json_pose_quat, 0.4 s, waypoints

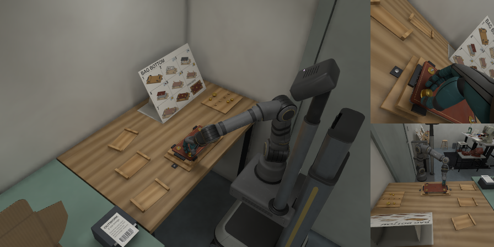R 357 273 57, 0 0 -100, 97 -25 0, 20, tips 12 23 105, 21 55 106, 6 56 106. Base. Camera -179 1008 1006, 46 -60 -65, -79 -62 1
{"arm": {"position": [0.357, 0.273, 0.057], "rotation": [0.000, 0.791, 0.612, 0.001], "gripper": 0.020, "thumb": [0.012, 0.023, 0.105], "index": [0.021, 0.055, 0.106], "middle": [0.006, 0.056, 0.106]}, "base": [0.000, 0.000, 0.000]}

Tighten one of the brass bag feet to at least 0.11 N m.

{"arm": {"position": [0.358, 0.273, 0.057], "rotation": [0.001, 0.800, 0.600, 0.001], "gripper": 0.008, "thumb": [0.013, 0.030, 0.104], "index": [0.020, 0.048, 0.106], "middle": [0.005, 0.051, 0.106]}}
